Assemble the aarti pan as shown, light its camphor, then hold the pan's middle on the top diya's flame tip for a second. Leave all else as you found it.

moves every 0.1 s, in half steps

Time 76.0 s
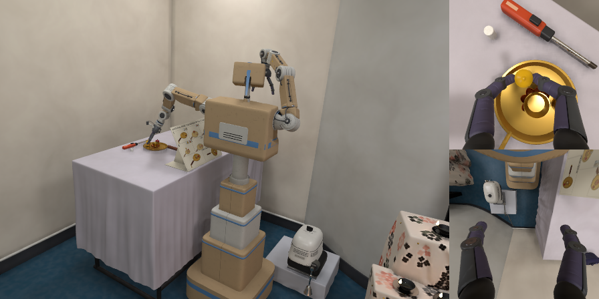C520 R568593799500600500416500554126t500426646i500574647e591557739 L371708843452588495490500599025t500521646i500479646e418606811

L500498497
hold
hold
hold
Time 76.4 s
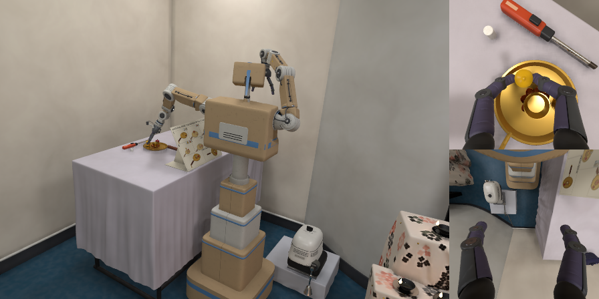C520 R568593799500600500416500554126t500426646i500574647e591557739 L371708843452588495490500599025t500521646i500479646e418606811

L499500498
L497502500503500500500
L499502498
L500500497
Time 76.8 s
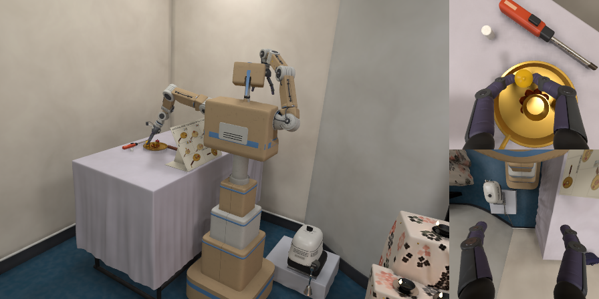C520 R568593799500600500416500554126t500426646i500574647e591557739 L370709844452588496490499599025t500521646i500479646e418607811

hold
hold
hold
L500498497
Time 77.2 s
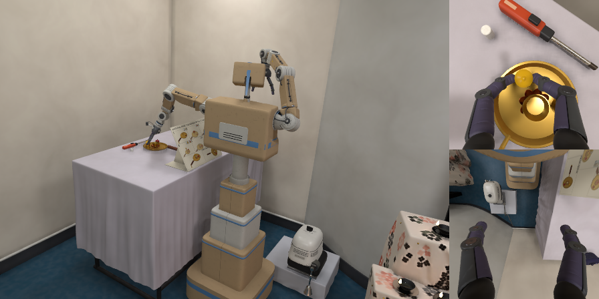C520 R568593799500600500416500554126t500426646i500574647e591557739 L370709844452588496490499599025t500521646i500479646e418607811

hold
hold
hold
L503500497
